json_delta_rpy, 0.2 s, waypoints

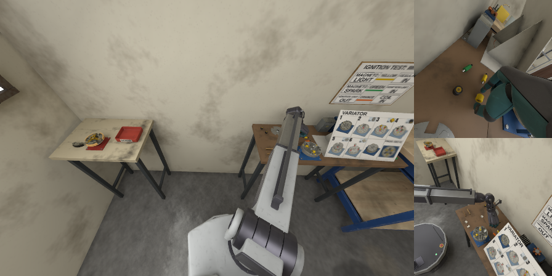R 601 -580 19, 0 1 -100, -35 -94 -1, 12, tips 15 26 122, 15 69 123, 7 36 87, -8 32 78, -18 32 70. Base. Camera 31 158 760, 65 -9 -75, -14 -99 0

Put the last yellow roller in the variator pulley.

{"arm": {"position": {"x": 0.7, "y": 0.1, "z": 1.0}, "grip": 0.09, "thumb": {"thumb_x": 0.0, "thumb_y": 3.0, "thumb_z": 0.0}, "index": {"index_x": 0.5, "index_y": -5.5, "index_z": -1.0}, "middle": {"middle_x": -0.8, "middle_y": 0.3, "middle_z": -0.2}, "ring": {"ring_x": -0.1, "ring_y": -0.2, "ring_z": -0.8}, "little": {"little_x": 0.4, "little_y": -0.6, "little_z": -0.9}}, "base": {"forward": -0.1, "left": 0.7, "turn_left": 0.0}}
